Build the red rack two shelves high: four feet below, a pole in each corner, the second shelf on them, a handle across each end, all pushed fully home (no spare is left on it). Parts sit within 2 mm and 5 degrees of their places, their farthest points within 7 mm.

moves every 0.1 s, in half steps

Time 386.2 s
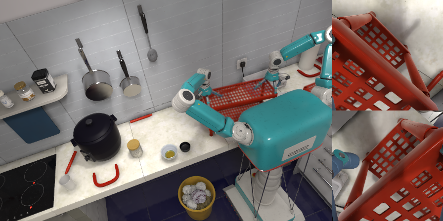C545 R621761536497600501401498487126t500451621i572500622m500598606r421500619e687676525 L519761523501600500401501488126t500598605i572500621m500399604r422500619e486696458

R492500496 L490498497
R494502492 L494500492
R500504490 L499504488m500498499
R503504493 Lm500498498
Lm500499499
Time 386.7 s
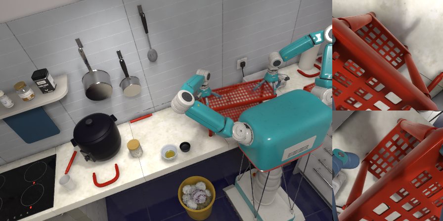C545 R620762535497600501401498487126t500451621i571500622m500598606r420500619e686676525 L518762522501600501401501488126t500598605i572500622m500399604r421500619e485697457

hold
hold
R502504496 L500502497
R502506496 L502506496
R500508497 L500508497e503496500
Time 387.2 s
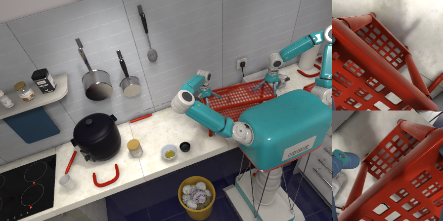C545 R621763535497600501401497487126t500451621i571500622m500598606r420500619e685676525 L519763521500600501401500488126t500598605i572500621m500399604r421500619e485697457

R500508497 L499508498
hold
R502502499
hold
hold
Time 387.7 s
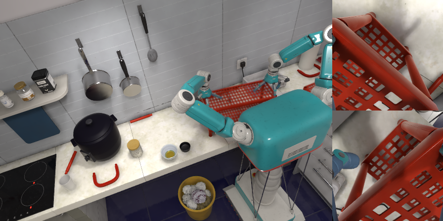C545 R621764534497600501401497487126t500451621i571500622m500598606r420500619e685676526 L518764521500600500401500488126t500598605i572500621m500399604r421500619e486697458

R500502500 L499502498
R500508500 L499506498
R500510500 L499508498
R500510500 L500508500
R500508500
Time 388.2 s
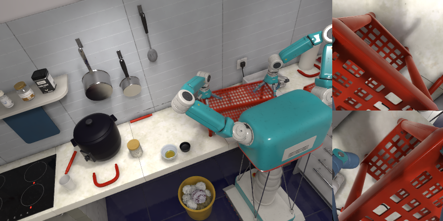C545 R620765535497600501401497487126t500451621i572500621m500598606r420500619e684676526 L518766521500600501401500488126t500598605i572500621m500399603r421500619e485697458

hold
R502506499
hold
Lm500500499
L500500497i496500502r505500503
L500498497
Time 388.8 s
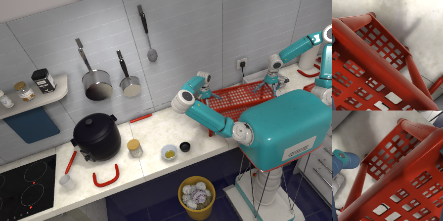C545 R620766535496600501401497487126t500451621i572500621m500598606r420500619e684676526 L518765522500600501401501488126t500598605i572500621m500400605r421500619e485697458

L499498498m500501501
L499498498500502503500i496500501
L500496497505502504500m500501501
L502492496511500502500
L501488492517500503500
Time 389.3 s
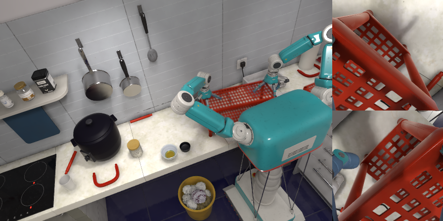C545 R620766535497600501401497487126t500451621i572500621m500598606r420500619e684676526 L518765521500600506401500488126t500598605i572500621m500401606r421500620e485697456

L501484492518502504500m500500501
L503482493511502502500
L500482497
L500480500496500498500m500500499
L502476503489498498500m500499500
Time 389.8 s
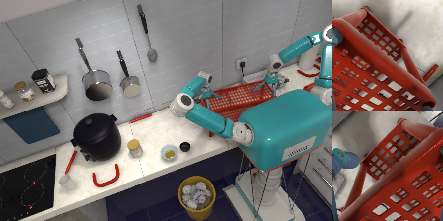C545 R620766535497600501401497487126t500451621i572500622m500598606r420500619e684676526 L518760520499599510401500488126t500598605i569500622m500403607r426500622e484697451

L516484508484500499500m500499499
L528498512486500500500m500499499
L525512507490500500500
L514518502
L506512501
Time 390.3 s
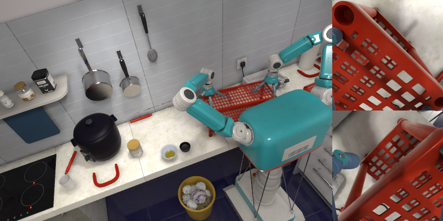C545 R620766535497600501401497487126t500451621i572500622m500598606r420500619e684676526 L523761522499600501401499488126t500598605i570500622m500401606r426500622e488695459

hold
Li497500501
Lr502500501
Rt500499500m500500501
R502502499i495500502r505500502
R502498499 Li497500501
Rm500500499
R500498500t500499500
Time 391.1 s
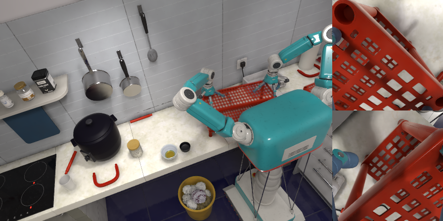C545 R620766535498600501401498487126t500450621i572500622m500600605r420500619e684676526 L524761522499600501401500488126t500598605i571500621m500401606r426500622e488695460

R500494497507500500500
R502492496513500501500e492480471
R503488493517502500500e485470454
R501486492519502499500t500499500m500501500e480466441
R501484492513500501500m500501500e489478454
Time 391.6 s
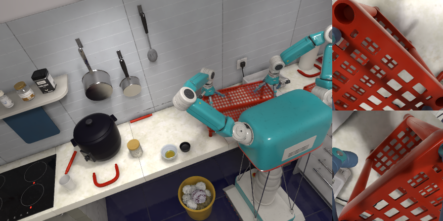C545 R621764534497599511401498488126t500449621i571500622m500596608r421500619e682670517 L524761522500600501401500488126t500598605i571500621m500401606r426500622e488694460

R499484496m500500499
R498480501494500499500t500499500m500500499
R498476504488500497500
R500482503490500500500m500501499 Li498500501r501500501
R500492500496500501500i499500500m500501499
